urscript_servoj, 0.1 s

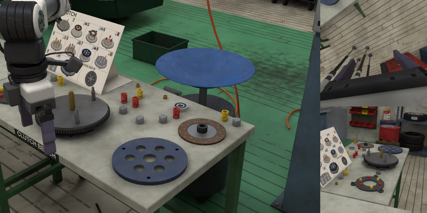R joints 6 108 73 113 -114 -97 -124, 401 -382 374, 0 0 -100, 0 -100 0, 110. Torso joints 673. Base. Camera 188 -1092 820, 51 72 -48, 82 -57 1
servoj([0.1047, 1.8926, 1.2785, 1.9773, -1.9837, -1.6976, -2.1557])
rq_move(0)
set_torso([0.673])
set_base([0.000, 0.000, 0.0000])

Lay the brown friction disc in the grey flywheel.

servoj([0.1041, 1.8915, 1.2791, 1.9761, -1.9837, -1.6976, -2.1542])
set_base([0.040, -0.017, 0.0008])
